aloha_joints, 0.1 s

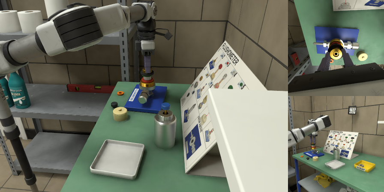R joints 13 110 -92 89 -70 88 64, 704 297 148, 1 0 -100, 19 -98 0, 36. Torso joints 569. Base. Camera 786 -557 477, -10 88 -47, 99 11 -1
[0.233, 1.922, -1.614, 1.559, -1.228, 1.528, 1.122, 0.33, 0.569, 0.000, 0.000, 0.000]

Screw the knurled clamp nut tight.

[0.233, 1.922, -1.615, 1.556, -1.219, 1.526, 1.153, 0.24, 0.569, 0.000, 0.000, 0.000]
